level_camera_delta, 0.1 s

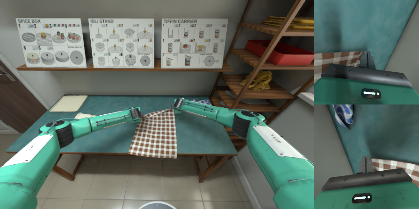R 156 664 688, 1 77 64, 1 64 -77, 2. L -144 686 619, 1 77 64, 0 -64 77, 2. Base. Head 0 42. Camera 1495, 0 67 74, 100 0 0

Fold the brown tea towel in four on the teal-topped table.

R500501500500500500499 L500500500501500500498 B500500500
